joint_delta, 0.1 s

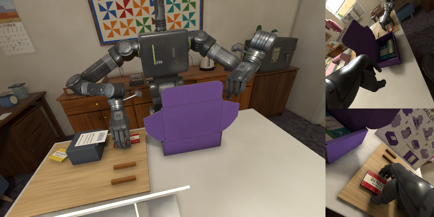R joints 34 62 -48 122 37 -69 52, 429 -263 23, 0 0 -100, 100 5 0, 73, tips 15 3 125, 21 91 125, 4 91 125, -12 92 122, -28 93 108. L joints 47 39 -20 103 80 -99 -29, 451 210 166, 0 0 -100, -34 94 0, 14, tips 15 -27 125, 15 -67 125, 6 -43 74, -10 -40 66, -21 -39 60. Torso joints 339. Base. Camera 976 -146 458, -87 9 -49, 16 98 -10

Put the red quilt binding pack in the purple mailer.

R499499500499498501500497t500502500i500497500m500497500r500498500l500495501 L500500500500500500500499t500499500i500500500m500500499r500500499l501500499 B500500500
